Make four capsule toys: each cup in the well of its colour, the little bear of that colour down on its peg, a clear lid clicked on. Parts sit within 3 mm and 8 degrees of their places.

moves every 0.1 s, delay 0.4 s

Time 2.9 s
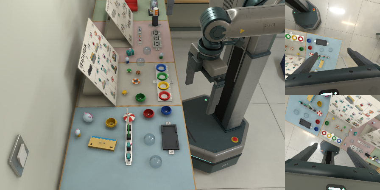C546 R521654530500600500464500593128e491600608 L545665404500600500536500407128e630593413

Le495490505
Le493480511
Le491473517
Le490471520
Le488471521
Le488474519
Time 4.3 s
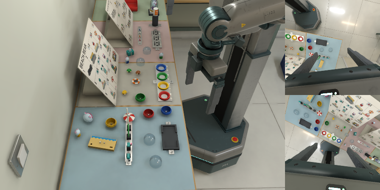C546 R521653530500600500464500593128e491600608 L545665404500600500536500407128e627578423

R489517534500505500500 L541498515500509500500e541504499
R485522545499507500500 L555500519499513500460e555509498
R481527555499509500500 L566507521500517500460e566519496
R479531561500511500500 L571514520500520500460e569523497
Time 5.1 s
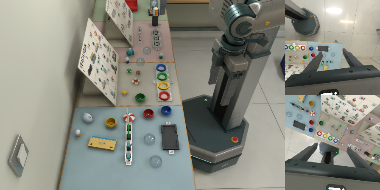C546 R515663549500600499475501597128e487608629 L568667411499600499517500401077e652584422

R485536569501516500500 L547564511500529498500
R487536570501516500500 L536571513499530498500
R489537571501516500500e532531572 L519576516499530498500
R491537571501516500500e539529573 L504577520499531499500
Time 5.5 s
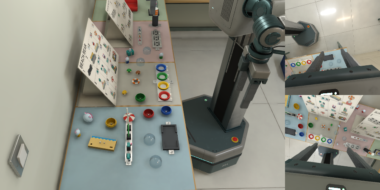C546 R508674567500600499489501599128e488616646 L587678413499600500493500400072e669593422

R495536571501516500500 L487574525500531500500
R498536570500516501500 L474568530500531500500
R500534566500515501500 L466558533500529500500
R501532561501514501500 L462547534500527500500
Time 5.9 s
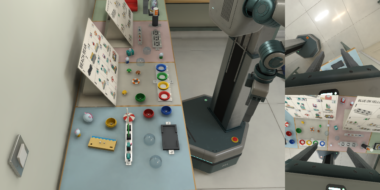C546 R504686590501600499508501600128e496627672 L598702417500600499459499409072e678603420

R502531556501512500500 L459539535500525501500
R503533555501512500500 L455534536499524501500e452618489
R503536554500511500500 L451532539499525501500e441611498
R503540548500510500500 L445528543499526500500
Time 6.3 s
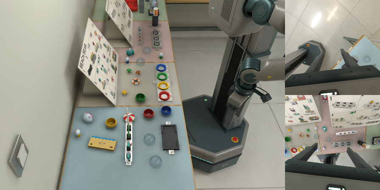C546 R503698613500600499525501597128e513637695 L589724427500600500430500429072e668625408

R502543539501509500500 L441526548499528500500
R502540526501507500500 L438523550499527500500
R501533515501505501500 L437521551499527500500e413556521
R501521507500503501500 L438519552500525500500e413536522
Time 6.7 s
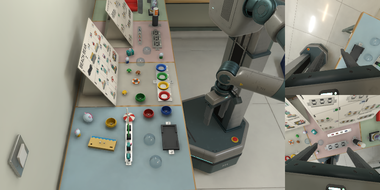C546 R503710631500600499538501592128e531644709 L575737439500600500413500451072e654662403

L439517552500523501500e416520522
L444517549500520501500e425516525
L451517544500517501500
L463518533500513501500
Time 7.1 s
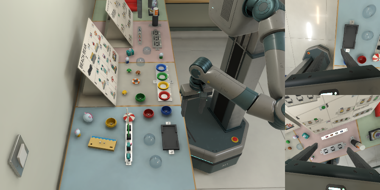C546 R504724640500600500546500589128e541647715 L551746458501600500401501484072e619693410

L476519522500509501500
L488514511500505501500
L496508505
hold
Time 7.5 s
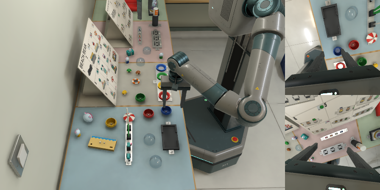C546 R504725640500600500546500589128e542647715 L533752473501600499400501506072e597698419

hold
hold
hold
hold
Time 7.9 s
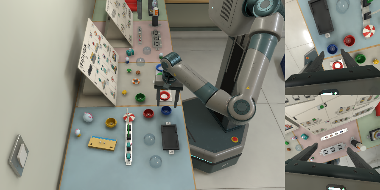C546 R504725640500600500546500589128e542647716 L530756476500600499401500510072e593700422

R502498499
L502498499
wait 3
L501507497
L501515496
L501521496
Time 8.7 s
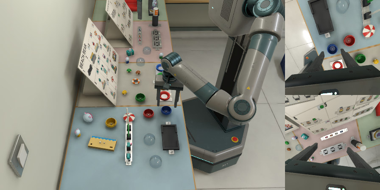C546 R504724640500600499546500589128e542647715 L530755476500600499401500510072e594700421

L501522498
L501520498
L501516500
L501509500
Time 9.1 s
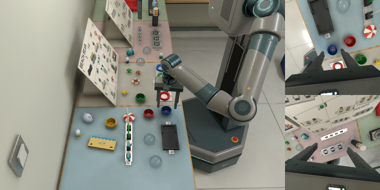C546 R504724640500600499546500589128e542647715 L530759475500600499401500510072e595702422

L501504500
hold
L501500499500500501476
hold
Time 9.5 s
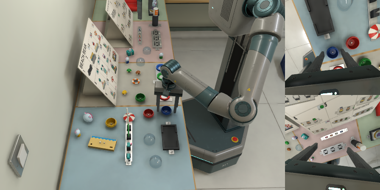C546 R504724640500600499546500589128e542647715 L530765475500600499401500510072e596704422

hold
hold
L501499500
hold
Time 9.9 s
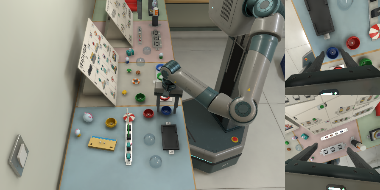C546 R504724640500600499546500589128e542647715 L530766475500600499401500510052e597704422

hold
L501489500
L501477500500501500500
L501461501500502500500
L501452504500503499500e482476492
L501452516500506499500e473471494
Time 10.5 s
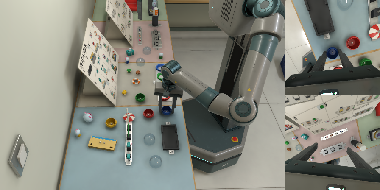C546 R504724640500600499546500589128e542647715 L530765475500600499401500510051e597704422

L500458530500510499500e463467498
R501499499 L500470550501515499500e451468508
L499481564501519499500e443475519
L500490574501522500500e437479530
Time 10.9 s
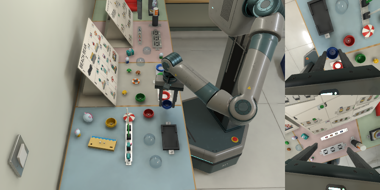C546 R504724640500600500546500589128e542647715 L530751476499600499401499513052e592697420

L500496577500524500500e437489540
L500498578500526500500e440496548
L499499578501526500500e440491553
L499499578501526500500e443490557
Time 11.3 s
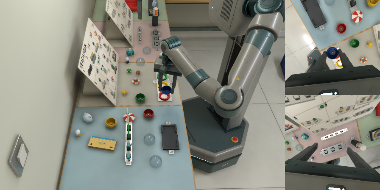C546 R504725640500600500546500589128e542647715 L529743495500600499405500533051e574688425

L499499578501526500500
L500500579501525500500
L500501577501523500500
L500506570501519500500
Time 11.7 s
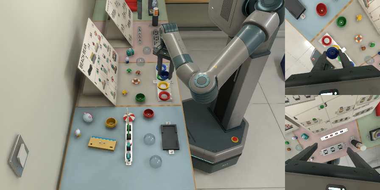C546 R504725640500600500546500589128e542647715 L529743522500600499419500559051e553685442

L500511560501516501500
L500516543501511501500
L500518526501508501500
L501513512
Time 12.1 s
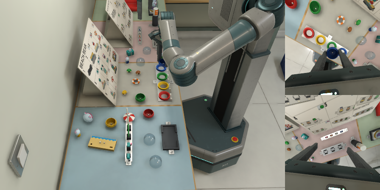C546 R504725640500600500546500589128e542647715 L528744547501600499438501579051e539685465

L501507504
hold
hold
hold
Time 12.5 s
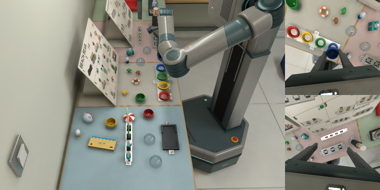C546 R504725640500600499546500589128e541647715 L528750559500600500447500585051e536688475

hold
L500507498
L499516497
L499525497
L500528498
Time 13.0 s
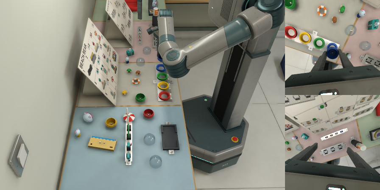C546 R504725640500600499546501589128e542647715 L528750559500600500448500585051e536688475

L501526499
L501521499
L501515499
L501510499
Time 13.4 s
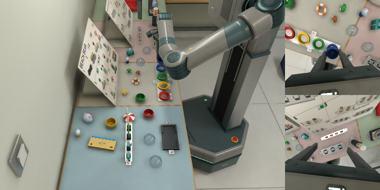C546 R504725640500600499546500589128e542647715 L527757559500600500448500585051e538692475

hold
hold
hold
hold
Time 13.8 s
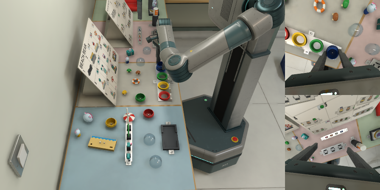C546 R504725640500600499546500589128e542647715 L527764559500600500448500585051e540695475

L501499500500500500517
hold
hold
hold
hold
